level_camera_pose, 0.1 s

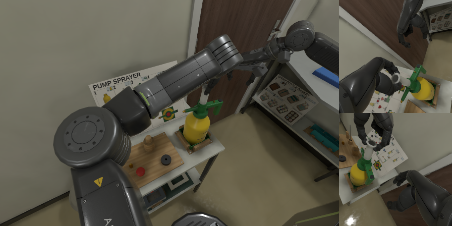R 295 405 526, 0 100 0, -86 0 51, 55, tips 15 12 125, 24 82 126, 6 82 125, -10 40 66, -21 39 60. L 145 380 440, -5 100 8, -18 7 -98, 20, tips 15 -29 124, 24 -64 125, 6 -64 125, -10 -43 56, -22 -42 51. Base. Camera 703, 3 76 64, 100 -3 0
R574601382500600500414500551055t500500500i500500500m500500500r500500500l500500500 L536595360495600508482507402020t500500500i500500500m500500500r500500500l500500500 B500500500

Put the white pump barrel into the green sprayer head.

R574601381500600500414500551055r500499500l499500500 L536603360495600508482507402005t501490497i499505498m500505498l501500501
